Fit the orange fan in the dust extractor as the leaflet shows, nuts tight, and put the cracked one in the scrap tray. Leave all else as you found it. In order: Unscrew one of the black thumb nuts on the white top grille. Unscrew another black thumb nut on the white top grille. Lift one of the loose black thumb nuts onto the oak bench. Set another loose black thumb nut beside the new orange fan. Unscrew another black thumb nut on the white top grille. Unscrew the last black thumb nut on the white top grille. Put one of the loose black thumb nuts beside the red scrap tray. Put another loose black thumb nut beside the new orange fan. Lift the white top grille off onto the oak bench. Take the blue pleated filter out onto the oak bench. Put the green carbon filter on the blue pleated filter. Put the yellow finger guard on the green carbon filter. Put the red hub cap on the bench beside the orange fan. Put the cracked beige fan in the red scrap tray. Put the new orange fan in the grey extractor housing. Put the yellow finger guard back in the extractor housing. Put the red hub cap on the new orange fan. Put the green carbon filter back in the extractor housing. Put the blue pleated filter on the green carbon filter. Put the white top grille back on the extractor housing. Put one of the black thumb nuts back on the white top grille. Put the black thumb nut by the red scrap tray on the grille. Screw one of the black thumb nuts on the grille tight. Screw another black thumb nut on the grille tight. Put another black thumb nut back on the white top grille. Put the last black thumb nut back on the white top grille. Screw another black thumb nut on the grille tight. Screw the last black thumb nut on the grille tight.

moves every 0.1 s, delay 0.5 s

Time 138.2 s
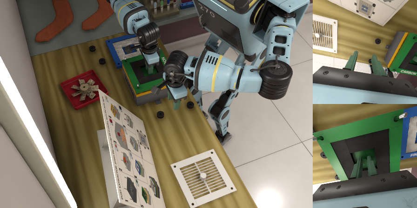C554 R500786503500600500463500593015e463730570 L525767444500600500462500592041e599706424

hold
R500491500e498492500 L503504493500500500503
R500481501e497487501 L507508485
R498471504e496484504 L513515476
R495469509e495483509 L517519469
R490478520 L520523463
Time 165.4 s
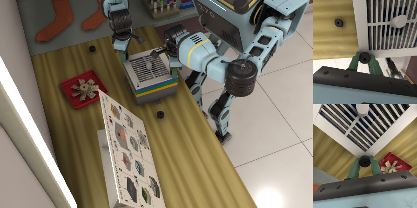C554 R474777514501600500467500406030e457722589 L526778490501600500503500600030e576715433

R500500499500558501500e500500499 L500500498501558501500e503498498
R500500499500558501500 L500500498501558501500
R500500499501558501500 L500500498501558501500
R500500499501558501500 L500500498501558501500e502499499
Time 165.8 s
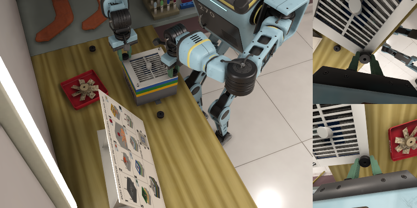C554 R474777515501600500407501463030e457722589 L526778491501600500577500563030e576715433

R500500499501558501500 L499500498501558501500
R500500499501558501500e500498499 L499500498501558501500
R500499499501558501500 L499500499501558501500
R500499499501558501500 L499500499501558501500
